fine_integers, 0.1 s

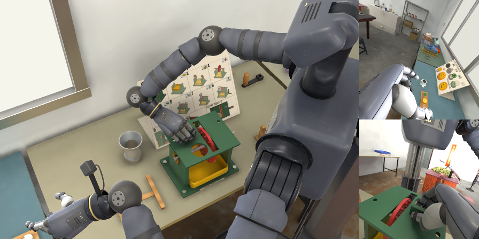R 388 -80 1007, -53 -26 -81, -81 44 39, 6, tips 18 36 124, 19 59 125, 1 54 124, -11 45 117, -27 55 110. L 538 440 1219, 83 -15 -53, -18 -98 0, 51, tips 15 -2 125, 15 -93 125, 6 -44 74, -10 -40 66, -22 -39 60. Base. Camera 65 708 2071, 27 -59 -76, -90 -43 1
38772,-8016,100713,14010,-20896,-1136,568,1817,3617,12385,1851,5938,12514,131,5431,12439,-1125,4457,11711,-2712,5482,10956,53826,44000,121947,26652,-2385,14694,5139,1480,-176,12451,1478,-9259,12514,624,-4371,7427,-984,-3993,6617,-2151,-3886,5969,0,0,0

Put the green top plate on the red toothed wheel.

38805,-8102,100104,13986,-20876,-1136,0,1934,7419,10285,1994,3441,11325,479,4083,11663,-1203,4981,12038,-2719,5485,10955,53745,43949,122016,26647,-2394,14712,5151,1535,-214,12479,1467,-9181,12514,625,-4371,7461,-990,-4001,6607,-2132,-3893,5969,1,0,0
